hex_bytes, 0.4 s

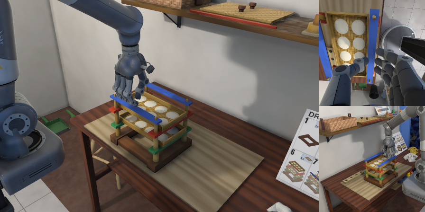R -89 488 868, 2 100 1, -68 3 -73, 15, tips 0 -21 176, 30 19 178, 0 18 178, -30 18 178. Camera 786, 1 52 85, 100 -2 0

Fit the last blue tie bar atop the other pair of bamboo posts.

A5F84050AAFC8A280176180065E80380097E8018009A8801800967801
